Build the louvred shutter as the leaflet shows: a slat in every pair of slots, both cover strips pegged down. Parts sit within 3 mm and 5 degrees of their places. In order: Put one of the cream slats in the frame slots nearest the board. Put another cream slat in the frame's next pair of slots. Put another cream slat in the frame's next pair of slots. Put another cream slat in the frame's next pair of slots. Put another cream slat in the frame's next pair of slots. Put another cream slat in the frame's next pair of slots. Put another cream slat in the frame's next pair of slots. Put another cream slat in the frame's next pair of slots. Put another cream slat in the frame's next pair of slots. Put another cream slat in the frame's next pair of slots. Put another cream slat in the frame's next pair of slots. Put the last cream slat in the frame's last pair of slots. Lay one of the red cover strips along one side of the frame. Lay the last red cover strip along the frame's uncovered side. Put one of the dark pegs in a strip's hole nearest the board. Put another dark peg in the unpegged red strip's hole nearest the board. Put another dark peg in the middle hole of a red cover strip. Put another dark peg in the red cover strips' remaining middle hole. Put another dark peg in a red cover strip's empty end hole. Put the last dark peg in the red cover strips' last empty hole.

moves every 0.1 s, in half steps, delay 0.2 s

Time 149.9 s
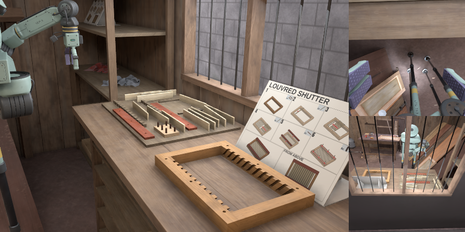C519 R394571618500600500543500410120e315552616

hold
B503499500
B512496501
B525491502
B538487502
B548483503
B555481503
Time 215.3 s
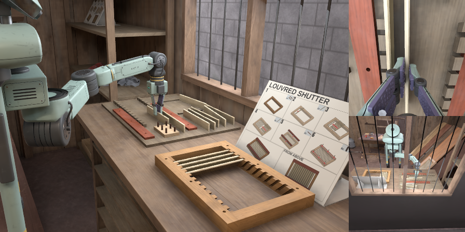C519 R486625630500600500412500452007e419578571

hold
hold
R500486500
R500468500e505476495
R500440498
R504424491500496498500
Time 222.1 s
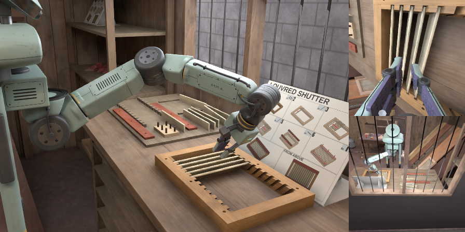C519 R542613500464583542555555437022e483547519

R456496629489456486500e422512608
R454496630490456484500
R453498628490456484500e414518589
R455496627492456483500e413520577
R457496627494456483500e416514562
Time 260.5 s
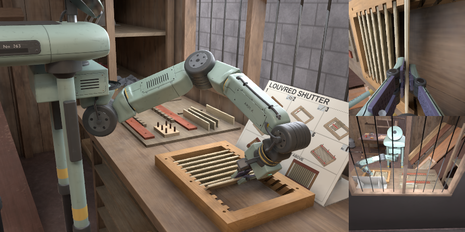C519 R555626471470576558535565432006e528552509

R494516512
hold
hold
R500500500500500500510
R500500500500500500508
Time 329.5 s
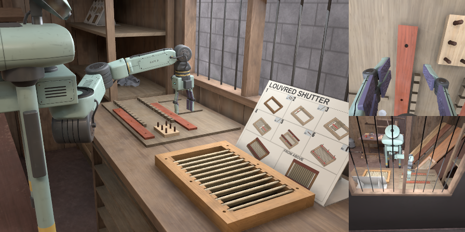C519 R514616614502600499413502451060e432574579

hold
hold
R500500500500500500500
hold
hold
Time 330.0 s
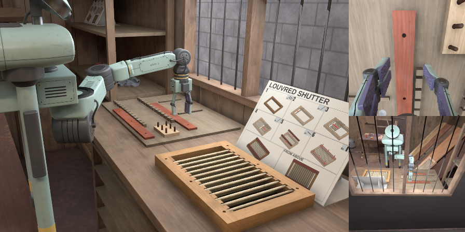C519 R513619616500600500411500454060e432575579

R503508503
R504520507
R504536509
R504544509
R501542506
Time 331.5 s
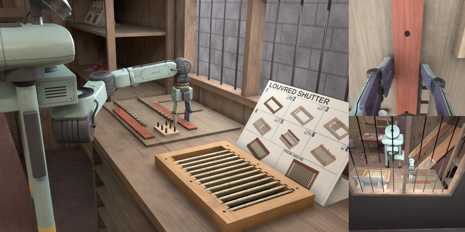C519 R514630618500600500411500454044e433581580

R500500500500500500490
R500500500500500500490
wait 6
R500500498
hold
hold
hold
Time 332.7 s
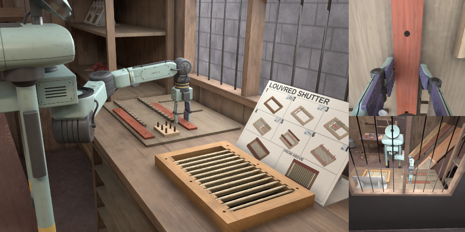C519 R514630618500600500411500454043e433581580

R500486500e504486499
R500468500e503478497
R503444495e507466494
R509430484
R525434449
R544452414
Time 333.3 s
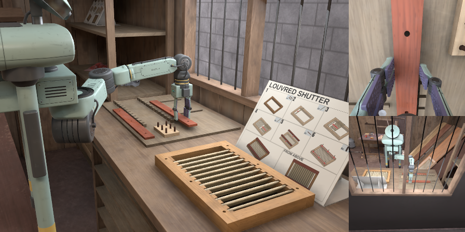C519 R515622617501600499411500454043e434575579

R558476393e525480494
R561490388e529484493
R560498384e537490494
R561500381e545494492
R563498379e555494490
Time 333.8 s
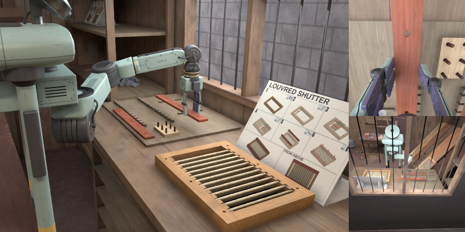C519 R527613593500600500411500454043e441570577

R561498381e560492486
R560498386e562488482
R560500384e569490478
R560498384e572492473
R560498384e577492468
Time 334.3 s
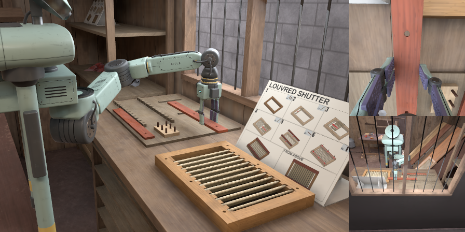C519 R543613563500600500411500454043e457568573

R560498384e579492461
R560498386e582490455
R560500386e583492448
R561498381e583494442
R560498384e580496437
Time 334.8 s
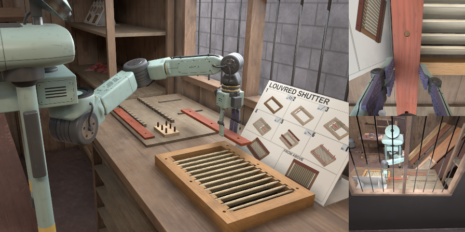C519 R559613532500600500411500454043e478566562

R560498384e582498428
R560498384e580500420
R560500384e577500413
R562502383e573502405
R557504391e563504406
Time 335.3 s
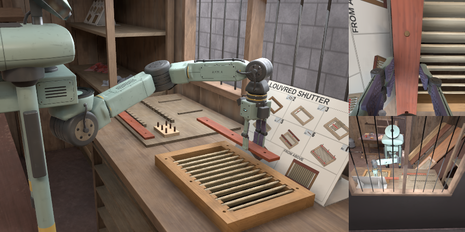C519 R574613502499600500411499454043e499566543

R550514403e554510412
R538524426e540518431
R525530455e524518460
R514528478e514514480
R505518493e505506495
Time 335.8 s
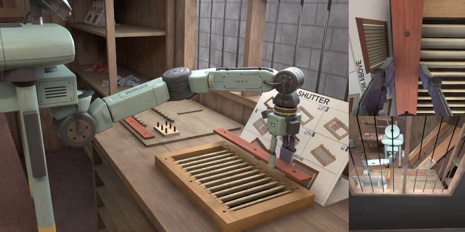C519 R587616477500600500411500454043e511569523

hold
hold
hold
hold
R498500502
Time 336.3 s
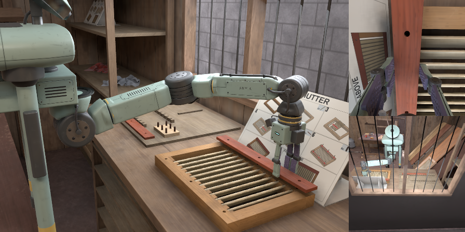C519 R588620476500600500411500454043e511570522

R497500503
R497510503
R498518500
R500522500
R500514500
R500506500
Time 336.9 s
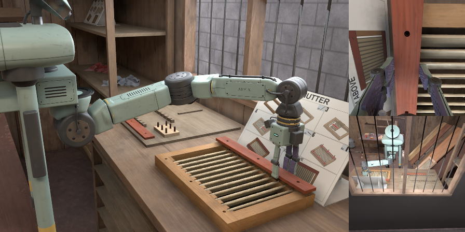C519 R587622476500600499411500454043e511571524

hold
hold
R500502500500500500510
hold
hold
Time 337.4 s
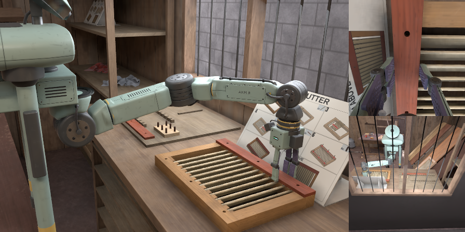C519 R588623476500600500411500454043e511572524

hold
hold
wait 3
R500484500
R498468502
R490444509
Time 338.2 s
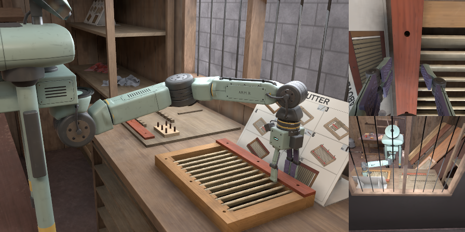C519 R588623476500600500411500454053e511572524

R478434521e482464519
R451442548e461462556
R426464572500500500506e441470591
R410486590e426484609
R402498594e416492609
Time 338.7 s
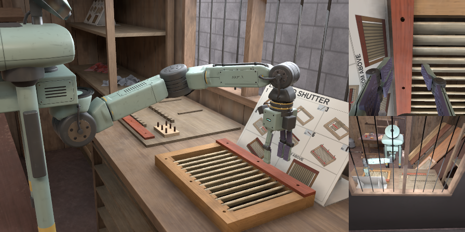C519 R578610485501600500411501454055e504564534

R404504594e412498598
R404504594e407500589
R403504596e400506584
R402504594e396508575
R404506592e394510565
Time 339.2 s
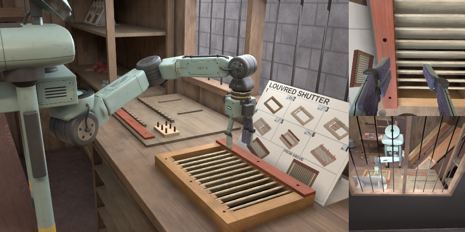C519 R553610509502600500411502454060e479563560

R402506594e388512558
R404504594e384514549
R403504596e380518542
R403504596e380520531
R401504596e378524524
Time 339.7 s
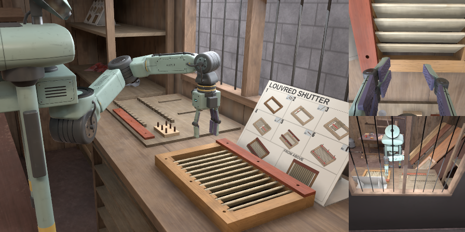C519 R529611533501600500411501454059e449566574

R402506594e372498506
R403506596e370490495
R403504596e379504491
R404504592e390516486
R404504594e391494471
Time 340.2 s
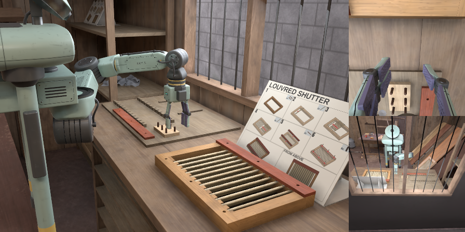C519 R503612557501600500411501454059e416569576

R404504594e396494466
R404504594e409512469
R409510588e421506467
R419518578e434490464
R434524562e453494472
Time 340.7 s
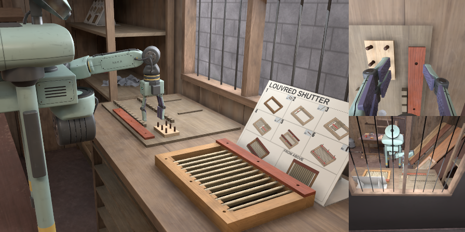C519 R479613581501600499411501454059e391570569

R460526540
R479528523
R494518508
R498508500
hold
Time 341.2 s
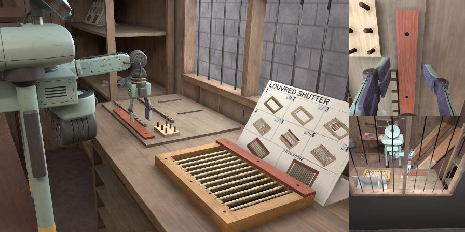C519 R469619591501600499411500454059e383572565

hold
R500510500
R500520500
R500534500
R500544500e498516502
R500542500
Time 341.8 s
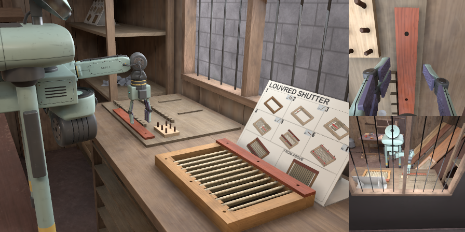C519 R469622591500600500411500454059e383574565

R500528500
R500514500
hold
hold
R500500500500500500460
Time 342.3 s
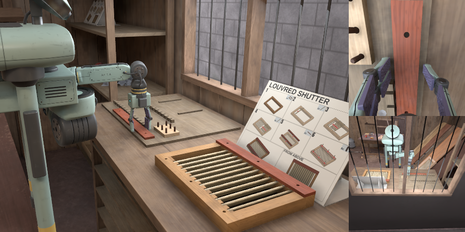C519 R469630591500600500411500454060e382577565

R500500500500500500460
R500500500500500500460
R500500500500500500460
R500500500500500500460
R500500500500500500490
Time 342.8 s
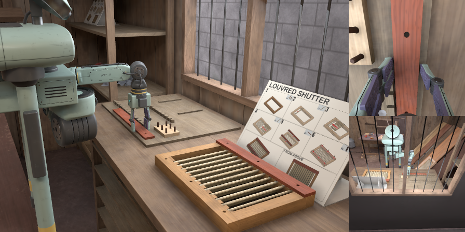C519 R469630591500600500411500454044e382577565

R500500500500500500490
R500500500500500500490
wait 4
R500484500
R502466498
R504440491
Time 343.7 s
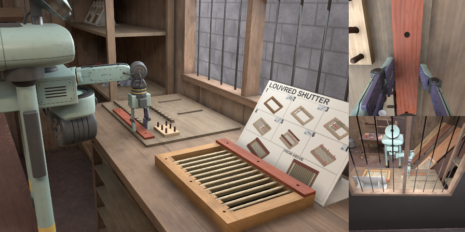C519 R469630591500600500411500454043e382576565

R511426477e511456495
R527434440e518452498
R543456402e525458502
R552480377e535466509
R553494373e544470513
